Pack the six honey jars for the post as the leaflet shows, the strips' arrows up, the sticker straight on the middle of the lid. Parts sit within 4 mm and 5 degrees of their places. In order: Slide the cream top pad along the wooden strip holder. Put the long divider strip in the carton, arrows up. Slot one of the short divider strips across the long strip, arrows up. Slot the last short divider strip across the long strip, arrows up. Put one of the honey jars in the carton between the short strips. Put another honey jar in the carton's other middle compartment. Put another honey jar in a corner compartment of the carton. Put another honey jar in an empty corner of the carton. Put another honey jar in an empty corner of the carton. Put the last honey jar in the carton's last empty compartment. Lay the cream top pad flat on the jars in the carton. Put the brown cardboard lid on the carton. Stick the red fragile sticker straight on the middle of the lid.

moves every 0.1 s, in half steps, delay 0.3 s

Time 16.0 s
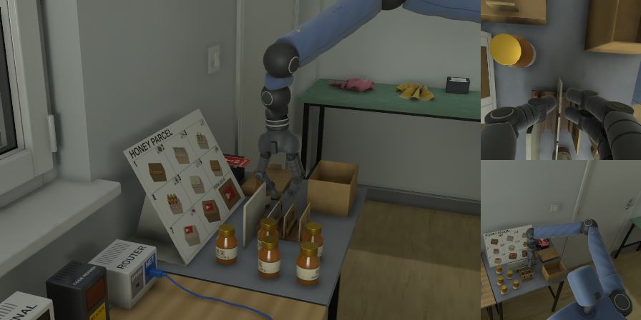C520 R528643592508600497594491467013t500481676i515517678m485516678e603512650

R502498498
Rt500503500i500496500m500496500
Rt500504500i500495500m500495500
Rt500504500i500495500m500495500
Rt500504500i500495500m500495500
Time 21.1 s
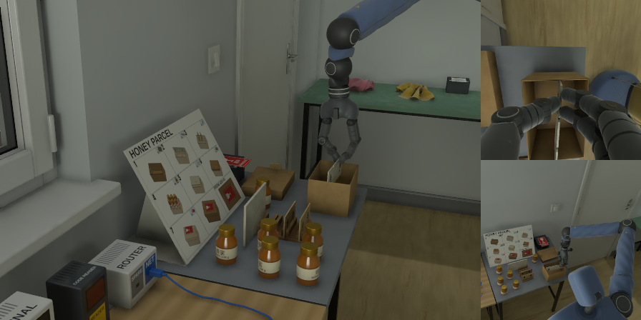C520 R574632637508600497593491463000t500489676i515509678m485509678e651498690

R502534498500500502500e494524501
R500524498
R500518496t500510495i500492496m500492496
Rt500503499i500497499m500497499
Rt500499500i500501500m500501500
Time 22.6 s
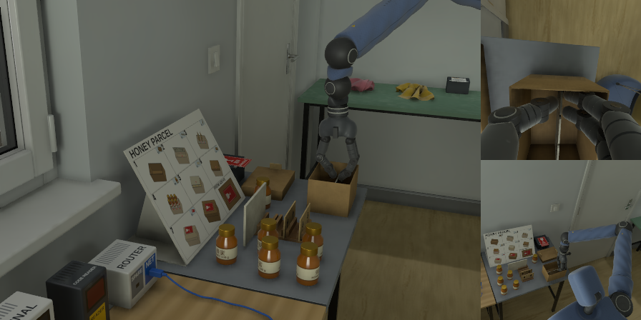C520 R574645638507600498594493468006t500485676i515513678m485513678e647505690

hold
R502500498502500502500t500504500i500495500m500495500
hold
R502500498502500504500t500504500i500495500m500495500
R500500496t500504500i500496500m500496500
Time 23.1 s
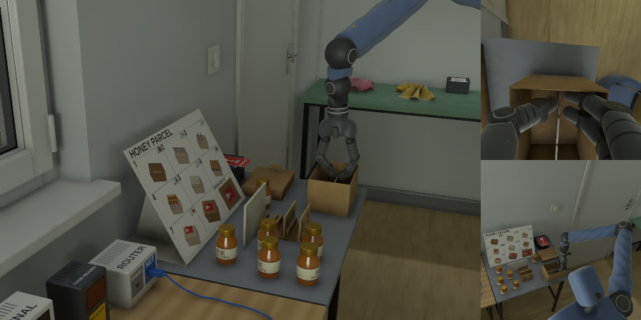C520 R574645638507600498594493468007t500484676i515514678m485514678e647505690

Rt500503499i500498499m500498499
Rt500508496i500494497m500494497
Rt500513493i500489495m500489495
Rt500514493i500489495m500489495
R500498498i500488495m500488495
R498496498
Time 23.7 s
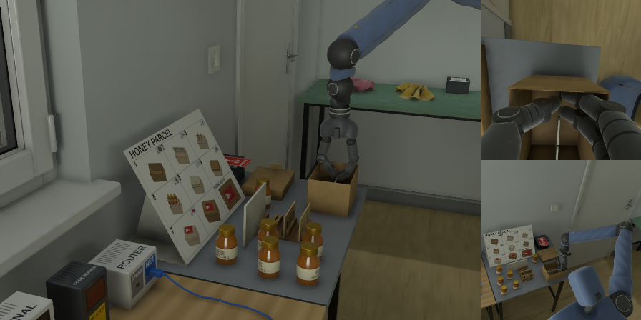C520 R574645638505600499595495468000t500488676i515509678m485509678e648505690

R496496500i500489495
R496496500m500489495
hold
hold
R500498498
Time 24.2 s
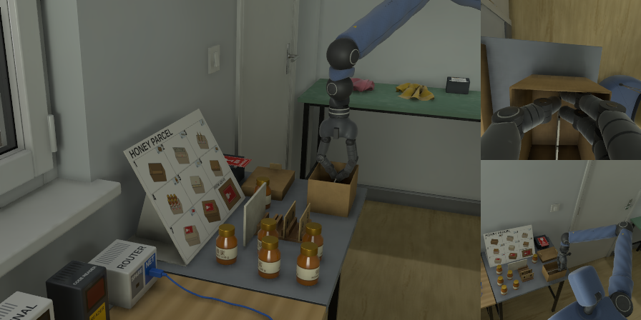C520 R573645638505600499595495468000t500489676i515508678m485509678e648505690

Rt500510496i500492497m500492497
Rt500503499i500497499m500497499
Rt500499500i500501500m500501500
Rt500498500i500502500m500502500
Rt500497500i500503500m500503500
hold
hold
Ri500502500m500502500
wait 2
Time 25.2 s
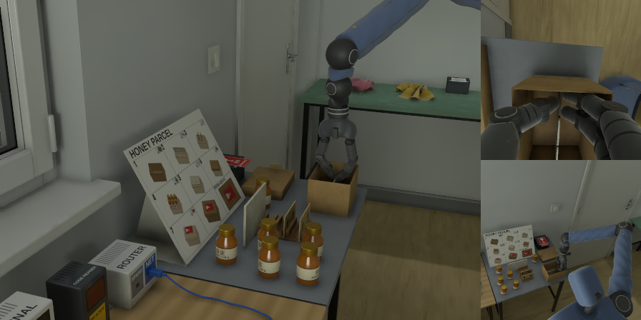C520 R573645638505600499595495468003t500486676i515512678m485512678e647505690

Ri500501500
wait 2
R500492498t500499500m500501500
R500484498
R500474498
R500462498
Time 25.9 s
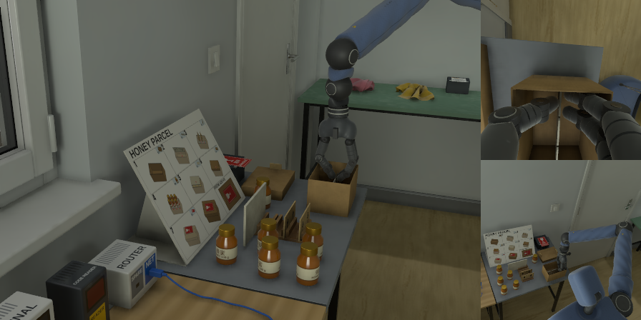C520 R573645638505600499595495468006t500485676i515514678m485514678e647505690

R500442498
R500424496t500497500i500503500m500503500e516458500
R497418490e511454495
R493422477m500502500e501460490
R481448456e476476479
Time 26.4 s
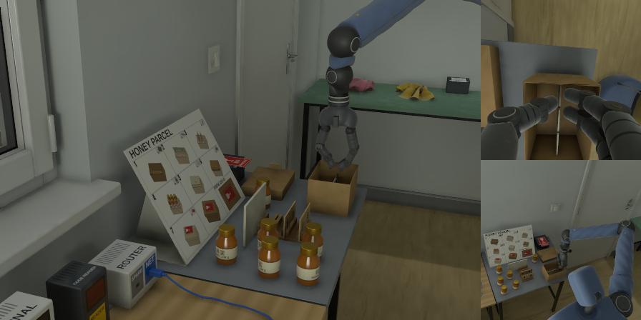C520 R573635638504600499595496468007t500484676i515514678m485514678e650501691

R471478436e451492468
R463502419e434506460
R460516409e429514456
R461520405e425522451
R462518407e429520450
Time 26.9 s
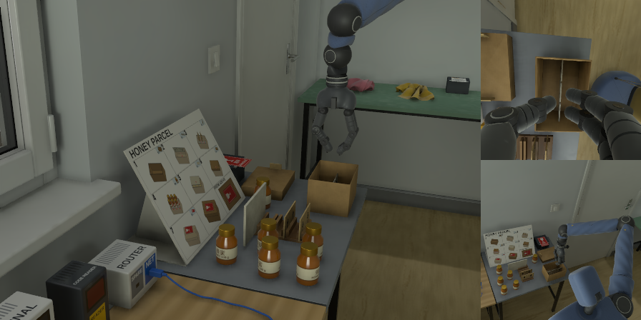C520 R568621627505600499595495468013t500481676i515517678m485517678e646491686

R462520407498500500500e430522446
R460520407
R458520407498502500500
R460520407
R460518407e437520432
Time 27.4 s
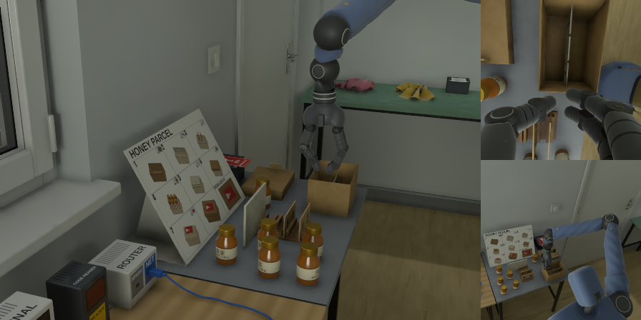C520 R556627602506600499594494468013t500481676i515517678m485517678e625495671

R462520409
R464518413500500500500
R467516422
R475510441
R486506464
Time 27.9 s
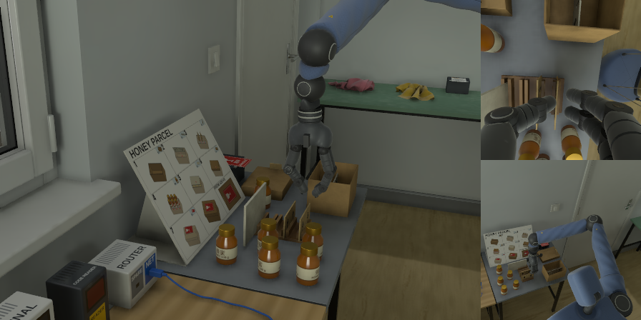C520 R545634577507600498594493467013t500481676i515517678m485517678e607501653

R496502483
hold
hold
hold
R500508498
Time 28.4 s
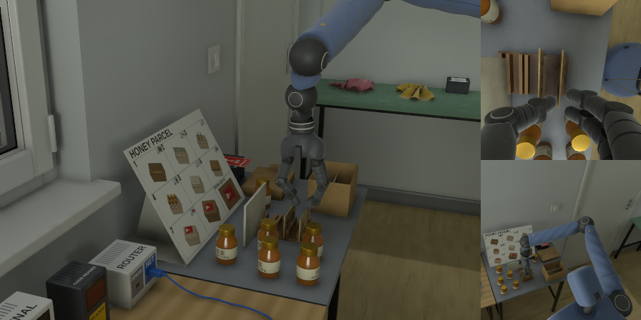C520 R540636566507600498594493467013t500481676i515517678m485517678e599505642

R502520498
R502528498
R500530500
R502526498
R502520496
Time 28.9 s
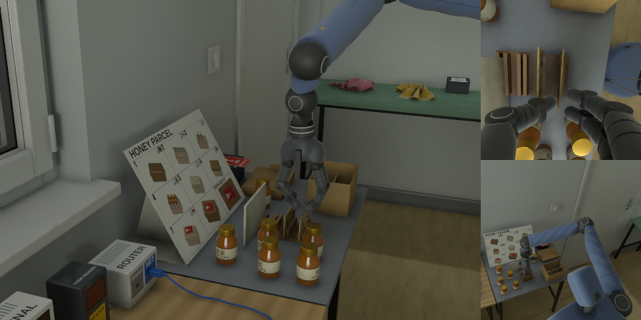C520 R540639566507600498594493467013t500481676i515517678m485517678e598507642

R502510498
hold
R500496498
Rt500503500i500496500m500496500e498500498
Rt500504500i500495500m500495500
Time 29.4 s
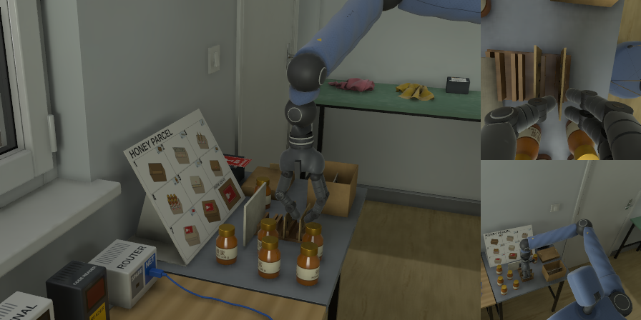C520 R540645566507600498594493467013t500481676i515517678m485517678e598512642

Rt500504500i500495500m500495500
Rt500504500i500495500m500495500
Rt500504500i500495500m500495500
Rt500504500i500495500m500495500
Rt500501499i500498499m500498499
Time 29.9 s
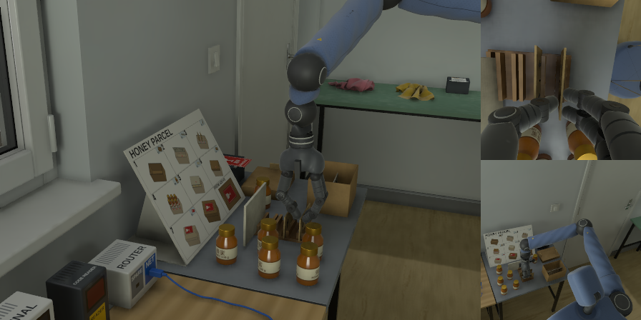C520 R540645566507600498594493467004t500485676i515512678m485512678e597511641

Rt500505497i500496497m500496497
Rt500510495i500493496m500493496
Rt500511495i500492496m500492496
Rm500493497
hold
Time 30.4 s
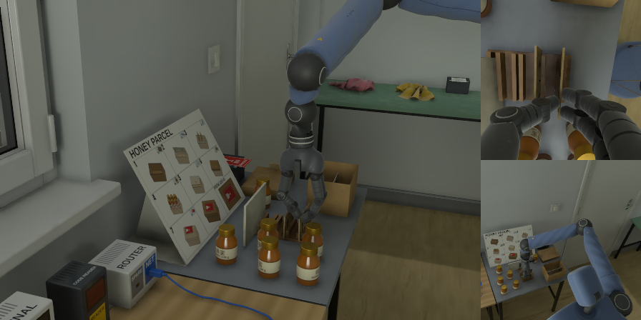C520 R540645566507600498594493467000t500487676i515509678m485509678e597511641

hold
R500484498
R500468498
R502446498
R502426498e511454505
R504410502500498500500e515444506
R507404507500494500500e521440510
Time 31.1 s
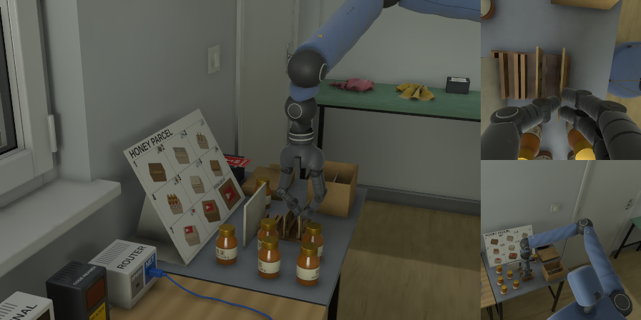C520 R540642567506600498594493467000t500488676i515509677m485509677e598509642

R516416522500486498500e526444517
R522436537500478498500e531452526
R530462550500472498500e534464534
R536482556500466498500
R538492559500464500500
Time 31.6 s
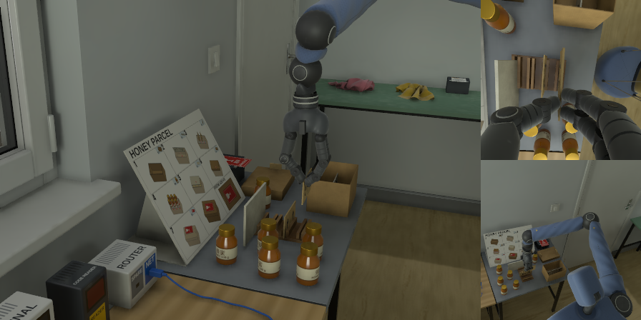C520 R542619569506600498596494472000t500488676i515509677m485509677e604493645

R539496561500464500500
R537496561502464498500
R538498559502466498500e537482532
R539498559500466500500
R537496561500464500500
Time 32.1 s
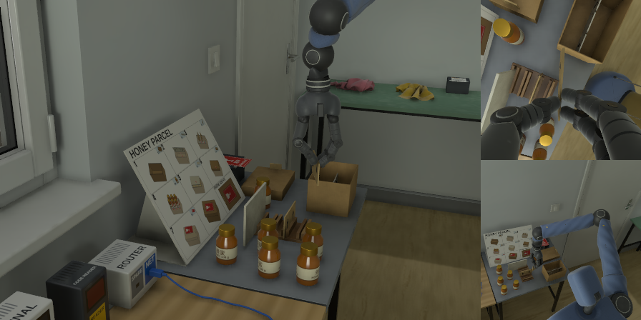C520 R551614586506600500600494504000t500488676i515509677m485509677e615485657

R539498561502464500500
R538498559502464500500
R538498559502466498500e542488533
R538498559500466498500e545486531
R538496559500464500500
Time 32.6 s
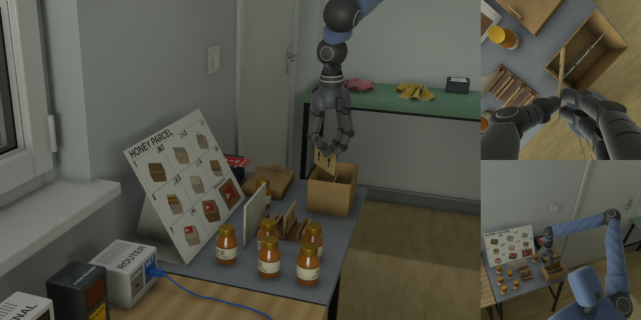C520 R562614603505600503593494537000t500488676i515509677m485509677e628481668

R539496559502464500500
R534504552502470498500
R527514543502476498500
R517520526500484500500
R509520509500492500500e508530519
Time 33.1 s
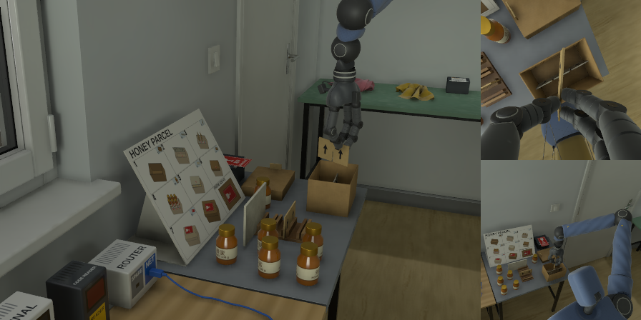C520 R572615620504600505575494566000t500488676i515509677m485509677e642477677

R504512500e501526512
hold
hold
hold
hold
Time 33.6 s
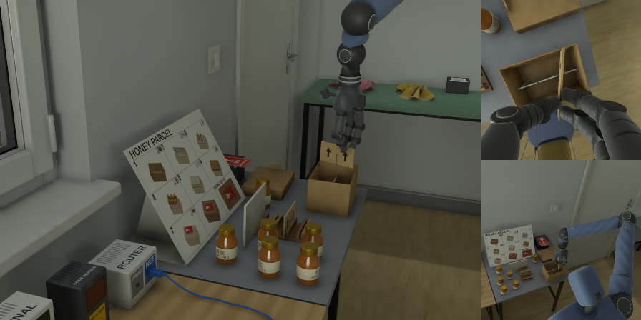C520 R576619627504600505565494576000t500488676i515509677m485509677e646481682

R500510498
R500522500
R502524500500496500500
R502518498500490500500
R504514498500482500500e501528510
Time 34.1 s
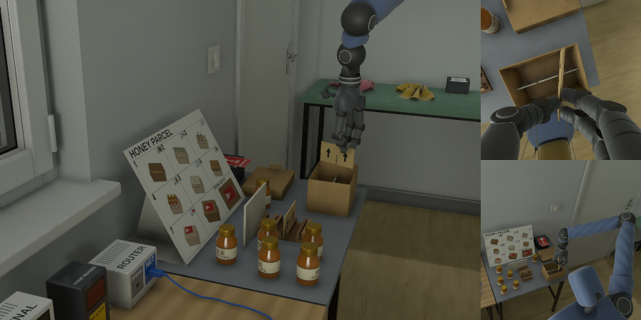C520 R576620627504600506565493576000t500488676i515509677m485509677e646482682

R504512502500474500500e508540519
R506512505500468502500e512530518
R505512507502466502500e509516511
R506510505502470500500e502510504
R504508502500478500500
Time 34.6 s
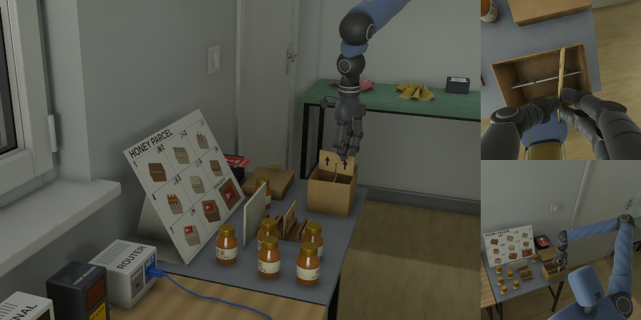C520 R577626628503600506554493584000t500488676i515509677m485509677e646488684

R502514500500486500500
R502522498
R500528498500498500500
R500532498
R502532496
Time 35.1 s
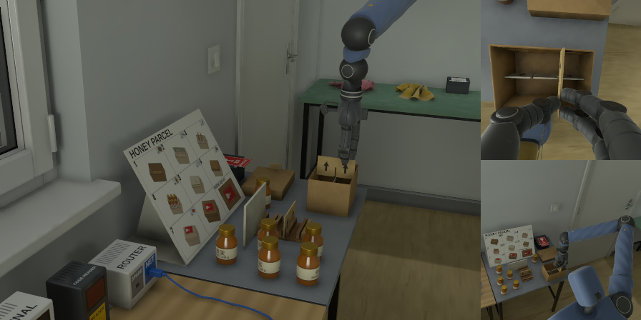C520 R578630630501600507533493594000t500488676i515509677m485509677e646491686

R502530496e497540508
R502530498e502554514
R502528498e503546512
R502522496e499528506
R502516496t500507497i500494498m500495498
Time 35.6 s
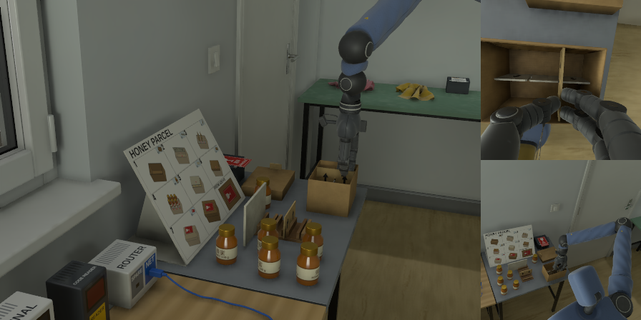C520 R577639630501600507532493595000t500488676i515509677m485509677e644498686

Rt500503499i500498499m500498499
Rt500499500i500501500m500501500
Rt500498500i500502500m500502500
R500498498t500498500
hold
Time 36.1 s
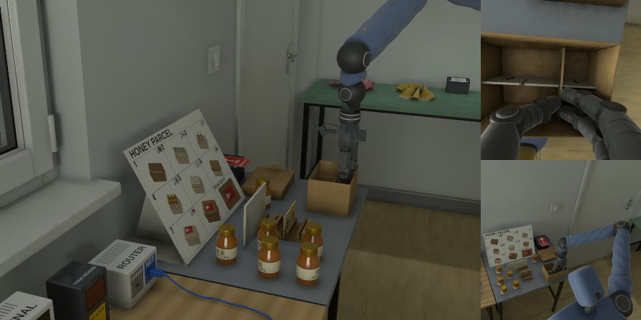C520 R578646630501600507532493595000t500488676i515509678m485509677e644505688

hold
Ri500502500m500502500
Ri500503500m500503500
hold
Rt500499501
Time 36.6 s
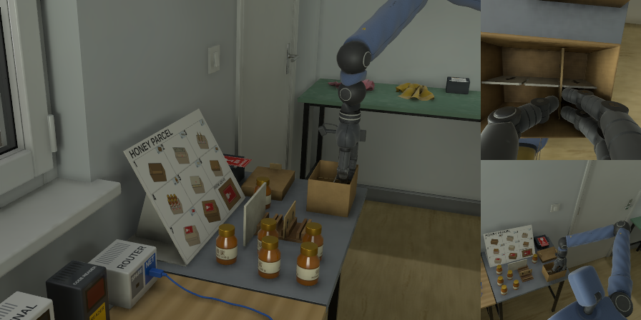C520 R578646630501600507532493595003t500485676i515511678m485511678e644505688

hold
hold
R500484496
R500466496
R502440498
R502418498t500497500i500503501m500503501
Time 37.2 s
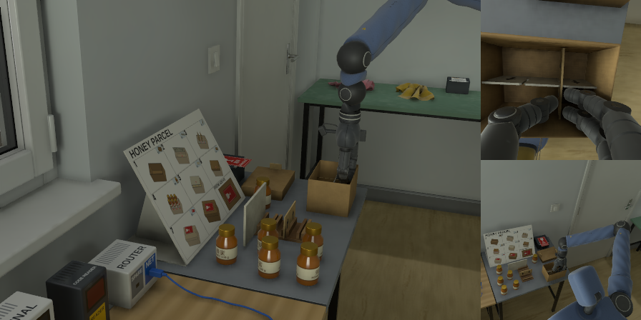C520 R578645630501600507532493595007t500484677i515514678m485514678e644505688

R498402496500502500500e522444499
R495398491500504498500i500503500
R486414480500512498500
R477440469500522498500m500501500
R469472458500530498500
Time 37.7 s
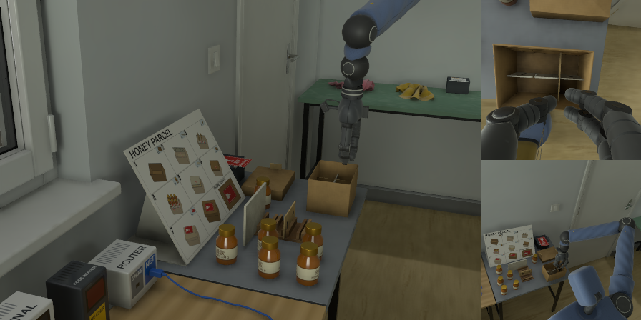C520 R578625629500600506533494594012t500482677i515516678m485516678e649494688

R463496451500534500500
R462510449500536500500e445514468
R462516449500538500500e444518465
R462518445500538500500e446524466
R464520446500538502500
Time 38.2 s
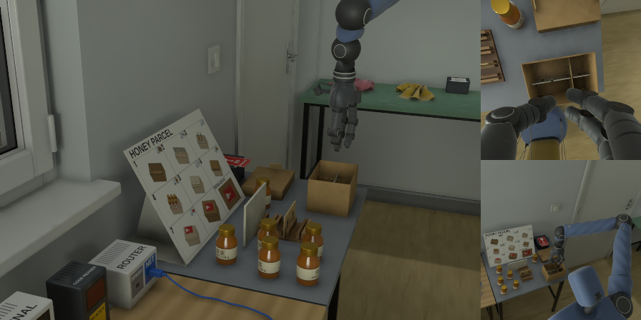C520 R570616620503600506555494583013t500481677i515517678m485517678e642488682

R462518447500538502500e452518464
R462518447500536500500e449498454
R462518449500536500500e451502454
R462518447500538502500e456518461
R464518449500538502500
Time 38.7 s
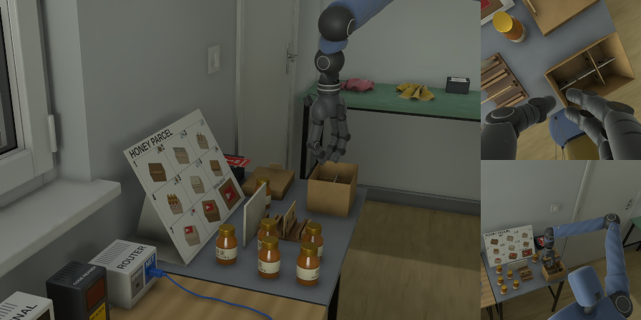C520 R559621606505600504582493558013t500481677i515517678m485517678e627493672

R464518449500538502500
R464518449500538500500
R462518447500536500500
R462518447500536502500
R462518447502538502500
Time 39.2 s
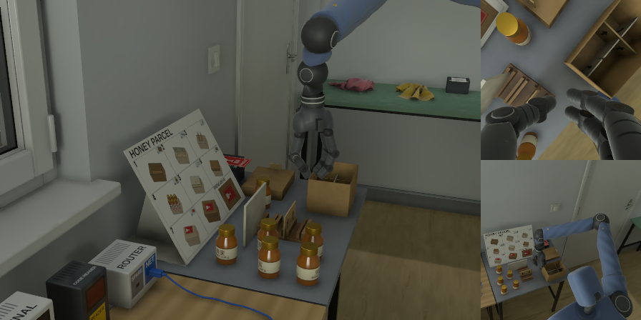C520 R548627592507600502597493524013t500481677i515517678m485517678e614497660

R464518447502538502500
R464518447500536502500
R465518452500534500500
R467516456500532500500e472528463
R478512465500524502500
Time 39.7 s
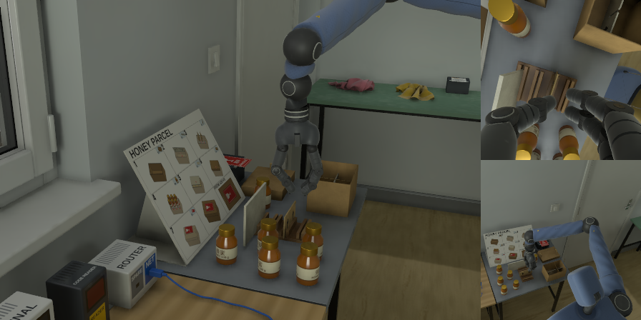C520 R537633578507600500599493488013t500481677i515517678m485517678e603506650

R486504478500514502500
R495500489500506502500
hold
hold
R502510500
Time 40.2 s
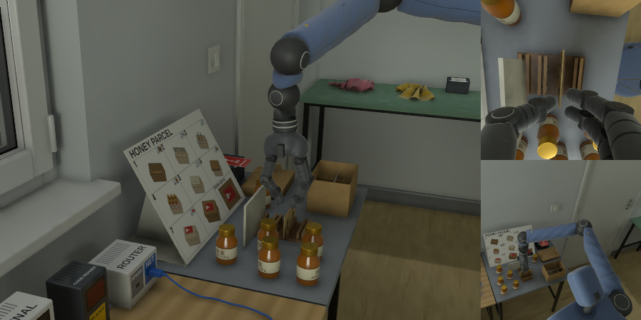C520 R530636569507600498594493466013t500481677i515517678m485517678e597513641

R504520500
R506526501
R504528500
R502526498
R502520498
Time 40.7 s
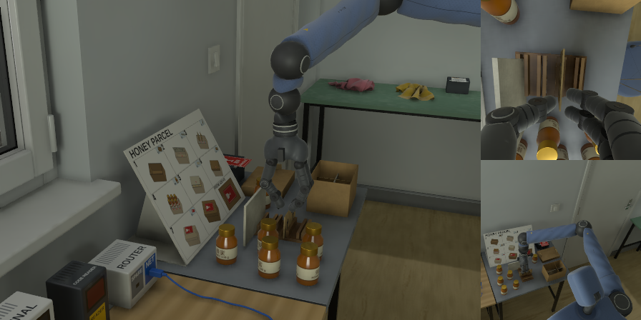C520 R530640570506600498594493466013t500481677i515517678m485517678e597515642

R502510498
hold
hold
Rt500506500i500496500m500494500
R500498496
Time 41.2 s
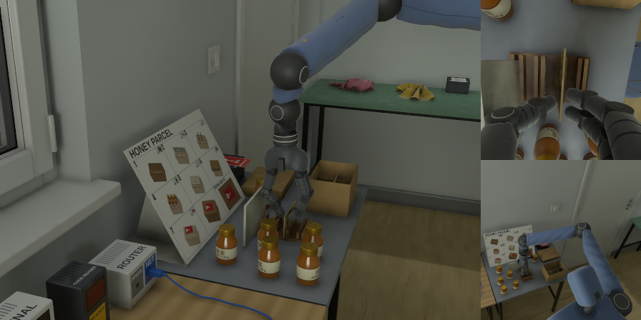C520 R530645570506600498594493466013t500481677i515517678m485517678e597519642

Rt500506500i500496501m500494500
Rt500506499i500495500m500494499
Rt500505500i500495500m500495500
Rt500501500i500494500m500499500
Rt500504498i500497499m500496498
Rt500509495i500494497m500493496
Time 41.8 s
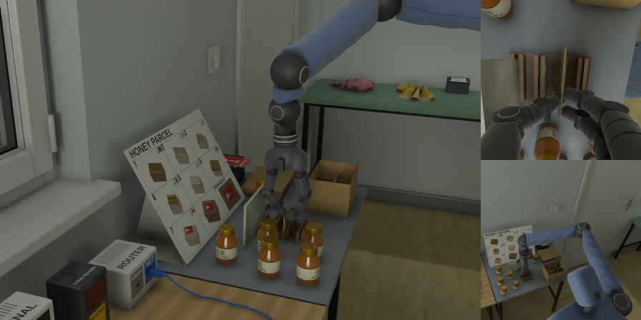C520 R530645570506600498594493466000t500488677i515512678m485511679e597519641

Rt500513493i500492495m500490495
Rt500512494
hold
Rt500511495i500492497
hold
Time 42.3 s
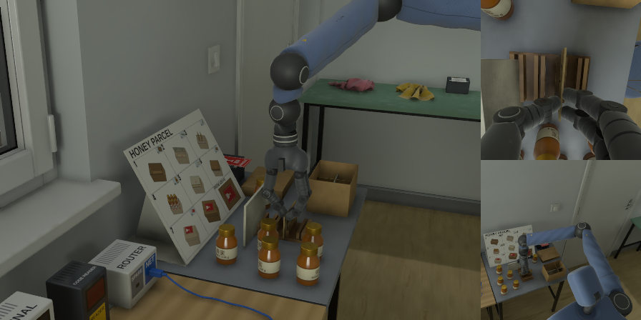C520 R530645570506600498594493466000t500490676i515510678m485510678e597519641

hold
R500484498
R500468498
R502444498
R502426498e505434494
R502410502500496500500e509406491
R507402505500492498500e514418498
